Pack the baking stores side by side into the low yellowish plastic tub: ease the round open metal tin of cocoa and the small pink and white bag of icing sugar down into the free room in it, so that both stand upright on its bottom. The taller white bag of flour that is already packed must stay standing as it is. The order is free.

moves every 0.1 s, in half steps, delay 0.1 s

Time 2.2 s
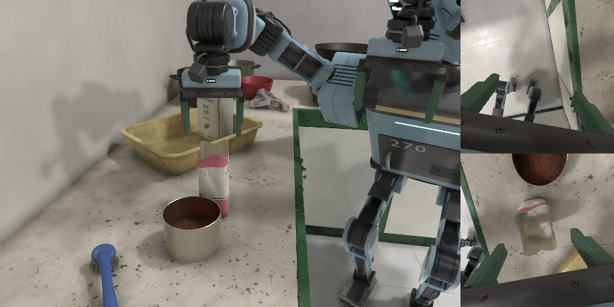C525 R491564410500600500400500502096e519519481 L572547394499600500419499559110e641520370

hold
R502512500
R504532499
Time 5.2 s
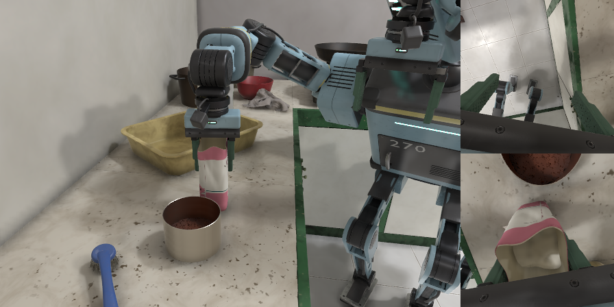C525 R491581410500600500400500503059e516524483 L572547394500600500419499559110e641520370

hold
hold
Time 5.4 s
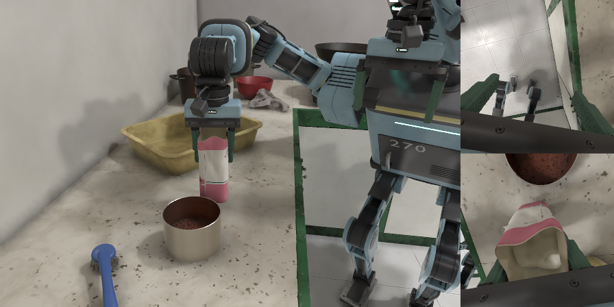C525 R491578410500600500400500503059e516523483 L572547394499600500419499559110e641520370

hold
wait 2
R497472507500504500500
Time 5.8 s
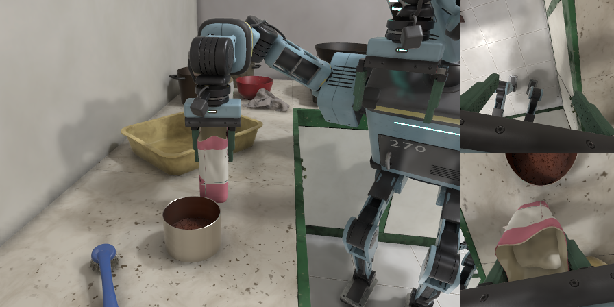C525 R491578410500600500400500503059e516523483 L572547394500600500419500559110e641520370

R490450516500508500500
R478436538500512500500
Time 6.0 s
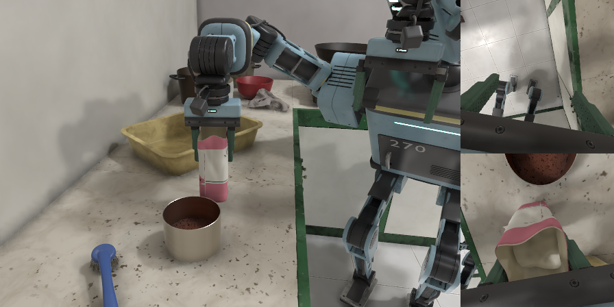C525 R491577410500600500400500504059e516523483 L572547394500600500419500559110e641520370

R465440562500516500500
R452452580500520500500
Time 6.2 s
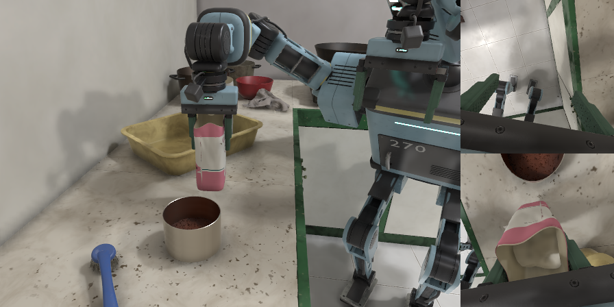C525 R488569415500600500400500509059e517521488 L572547394499600500419499559110e641520370

R447466587500522500500
R445478590500524500500
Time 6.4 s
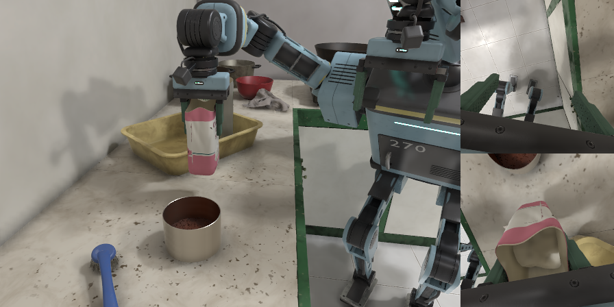C525 R482565424500600500402500517059e516521494 L572547394500600500419499559110e641520370

R447484589500524500500
R445488591500524500500
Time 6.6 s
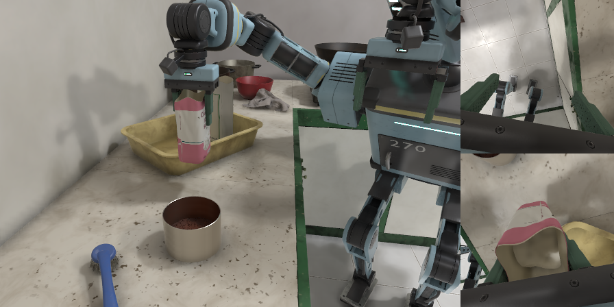C525 R476564434501600500404500526059e515522500 L572547394500600500419499559110e641520370

R445492591500526502500
R445496591500526502500
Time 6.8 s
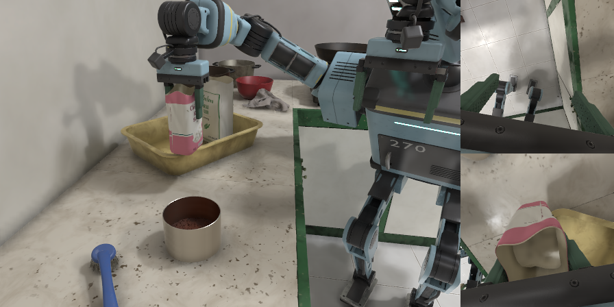C525 R470563444500600500406500535059e515524506 L572547394500600500419499559110e641520370

R447496589500524500500
R447498589500524500500
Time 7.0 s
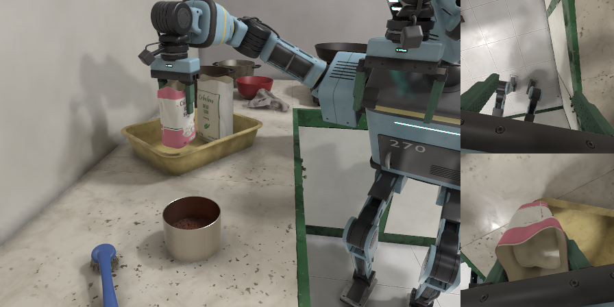C525 R464564454500600500410500544059e514526510 L572547394500600500419499559110e641520370

R447502589500526500500
R449510589500524500500
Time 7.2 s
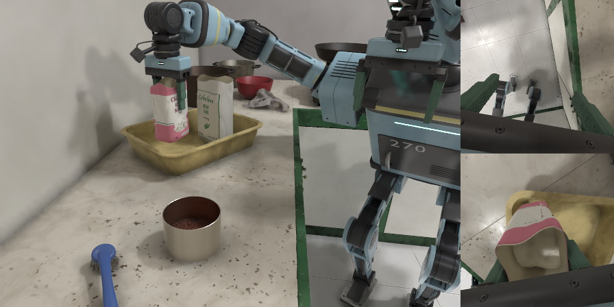C525 R458564464500600500415500552059e514528514 L572547394500600500419499559110e641520370

R449516587500522500500
R450528583500522502500
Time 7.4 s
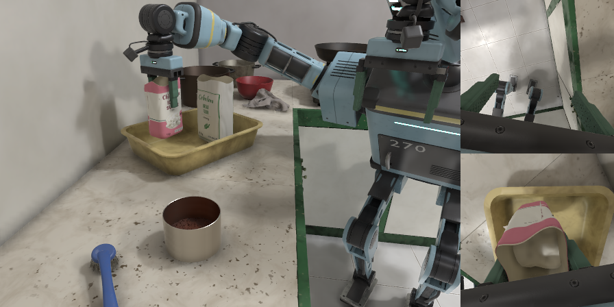C525 R452567473501600500420500560059e514530516 L572547394500600500419499559110e641520370

R455542576500520502500
R466556556500518500500
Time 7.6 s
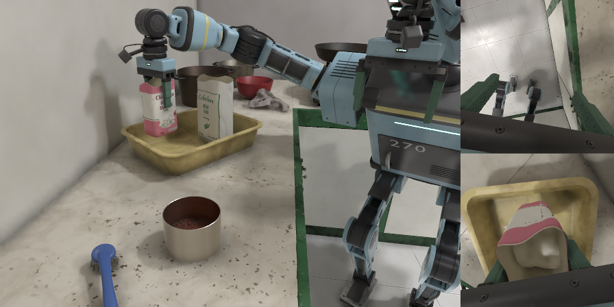C525 R447571482500600500425500566059e513534518 L572547394500600500419499559110e641520370

R479564534500514500500
R492552515500508500500
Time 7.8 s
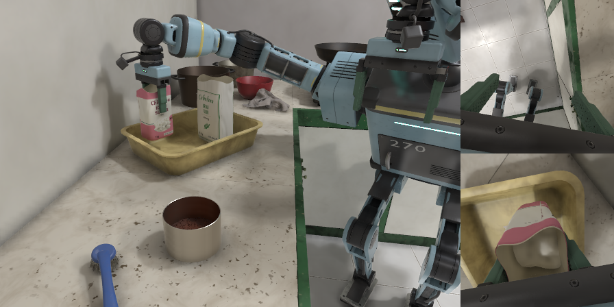C525 R443578488500600500430500571059e512537520 L572547394500600500419500559110e641520370

R501536504
R502520498
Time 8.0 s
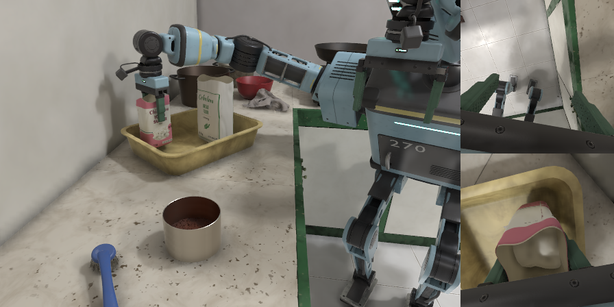C525 R442583489500600500431500572059e512539521 L572547394500600500419500559110e641520370

R502514498
R502504500
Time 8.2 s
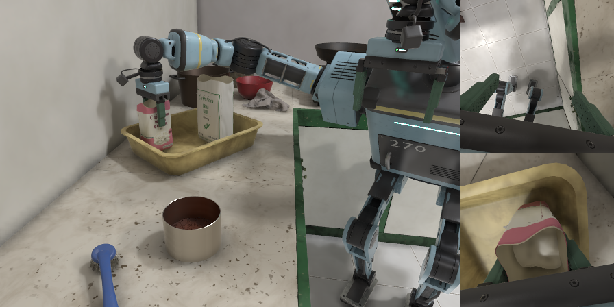C525 R442587489500600500431500572059e512540522 L572547394500600500419500559110e641520370

hold
hold
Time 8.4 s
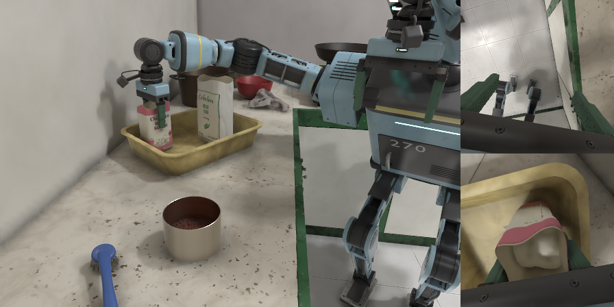C525 R442587489500600500431500572059e512540522 L572547394499600500419500559110e641520370

R500506500500500500526
hold
hold
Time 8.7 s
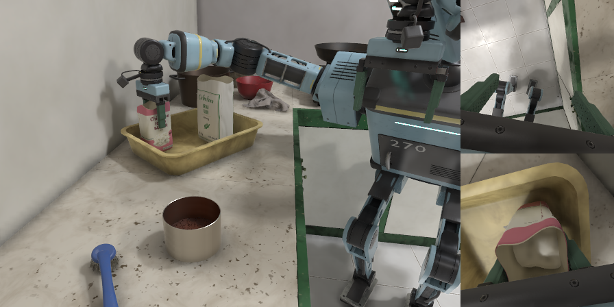C525 R442587489500600500431500572068e512540522 L572547394499600500419499559110e641520370

hold
hold
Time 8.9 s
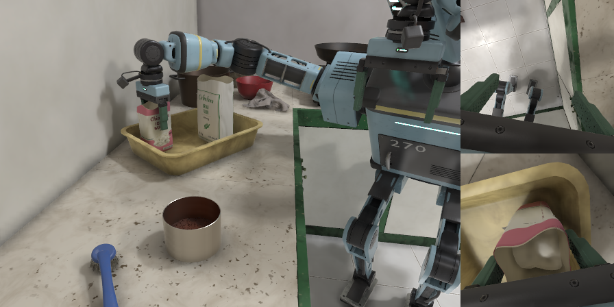C525 R442588489500600500431500572085e512541522 L572547394500600500419499559110e641520370

hold
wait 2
R500478500
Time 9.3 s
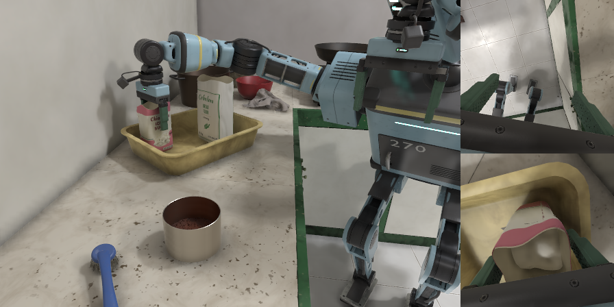C525 R442588489500600500431500572085e512541522 L572547394499600500419499559110e641520370

R500452500
R500422500
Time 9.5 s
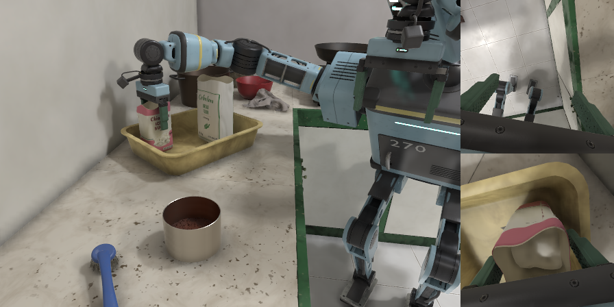C525 R442585489500600500431500572085e512539521 L572547394500600500419500559110e641520370

R502406498
R509404480498498502500
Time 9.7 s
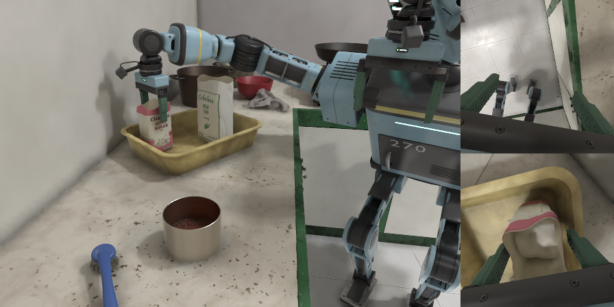C525 R442576489500600500431500572085e512534517 L572547394499600500419500559110e641520370

R518418459496498503460
R528448433495496505460
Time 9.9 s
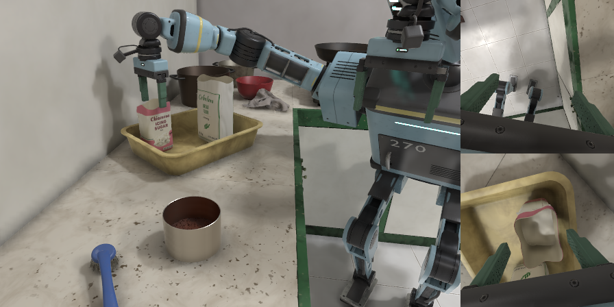C525 R444566486499600499430500572083e513530514 L572547394499600500419499559110e641520370

R537478411495494507464
R541494400493492507500
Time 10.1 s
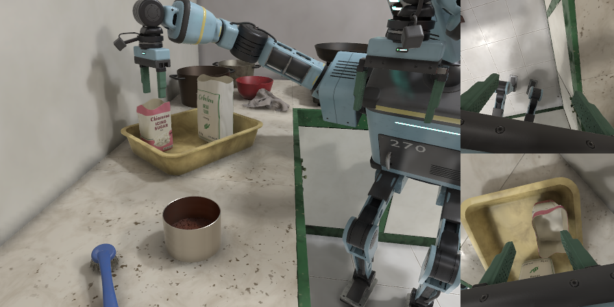C525 R447561478497600497429500570054e514528514 L572547394499600500419499559110e641520370

R541498399491492507500
R541500400491492507500
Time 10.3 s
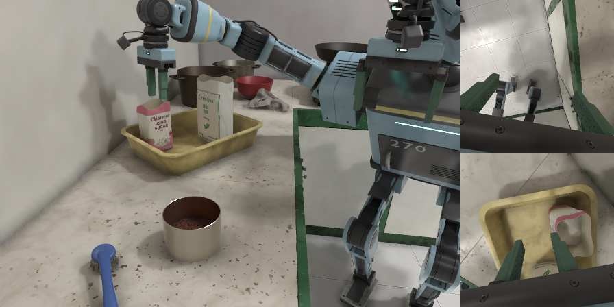C525 R452561467494600494427500568040e515527514 L572547394500600500419500559110e641520370

R541500400491492507500
R541498400489492508500
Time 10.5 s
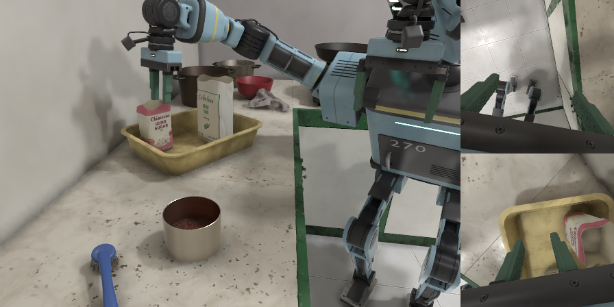C525 R455561459492599492425500567040e515526513 L572547394500600500419500559110e641520370

R541498400489492508500
R543498400489490508500
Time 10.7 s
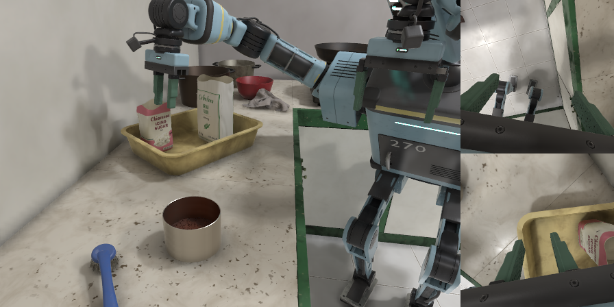C525 R460560448489599488424500564040e515525511 L572547394499600500419500559110e641520370

R543500398489490508500
R541498398489492508500
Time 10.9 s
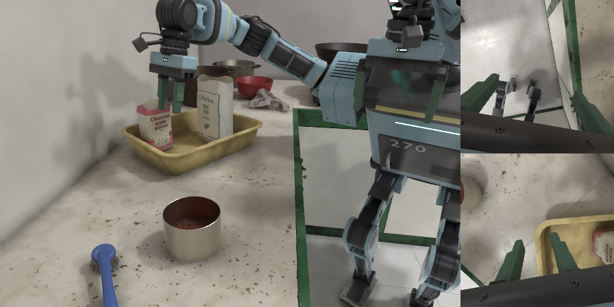C525 R464560437487598484421500562040e515523507 L572547394499600500419500559110e641520370

R541500400489492508500
R543500400487490508500
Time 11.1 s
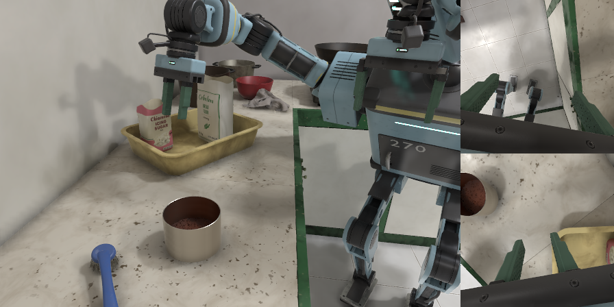C525 R470560423484596479419499559040e516521500 L572547394499600500419500559110e641520370

R543502400487490508500
R541504400489492506500
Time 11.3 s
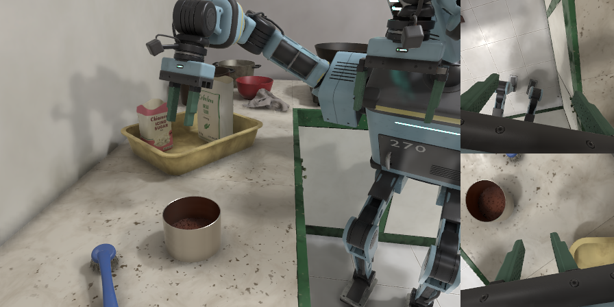C525 R475560413482595474417500556040e517519495 L572547394499600500419500559110e641520370

R541508400489492506500
R541514400489490506500
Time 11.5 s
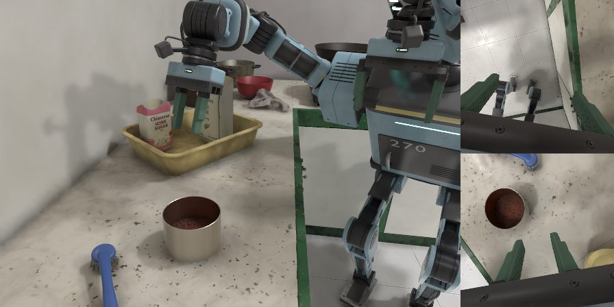C525 R478561404481594471416500554040e517519491 L572547394499600500419500559110e641520370

R541520402489492506500e501516443
R540532405489492506500e495530444
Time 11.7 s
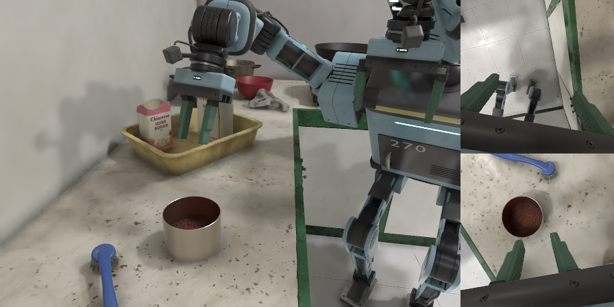C525 R483562394480592466414500551040e518519485 L572547394499600500419500559110e641520370

R537544411491492505500e496534446
R531556428491494505500e492538459
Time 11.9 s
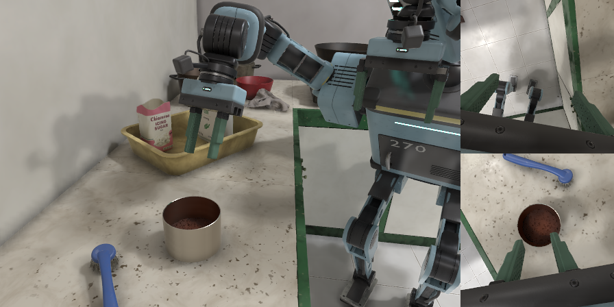C525 R488567381479590461412500548040e518524475 L572547394499600500419500559110e641520370

R524562446491494505500e487542472
R513558470e488536486
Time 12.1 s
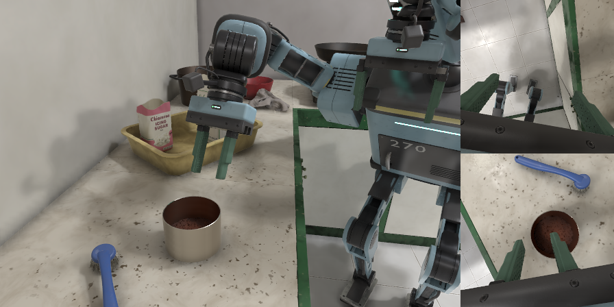C525 R492573373478588458411500546040e517528472 L572547394499600500419499559110e641520370

R506542487496498501500e491520497
R502520498
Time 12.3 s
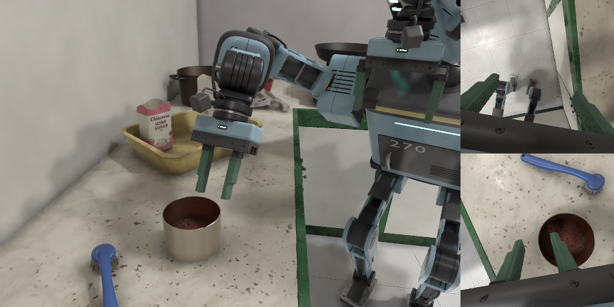C525 R493579371478587456411500545040e516531471 L572547394499600500419499559110e641520370

hold
hold
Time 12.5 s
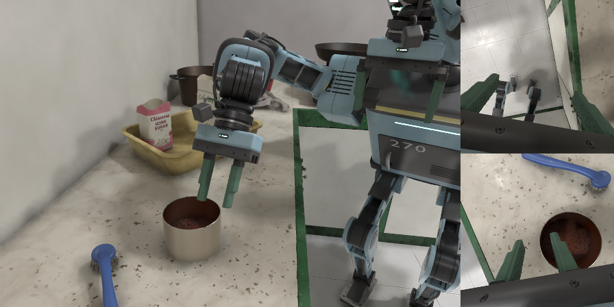C525 R493580371478587455410500545040e515531471 L572547394499600500419499559110e641520370

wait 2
R500500500
R500512498
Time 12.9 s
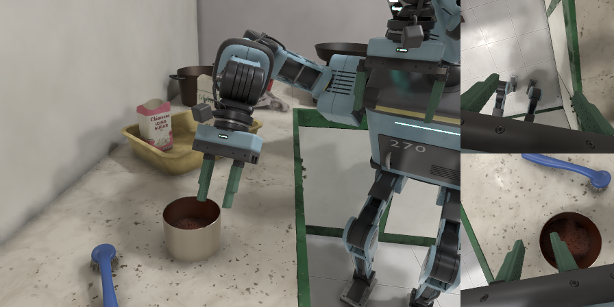C525 R493581371478587456410500544040e515531471 L572547394499600500419499559110e641520370

R500536498
R500554498
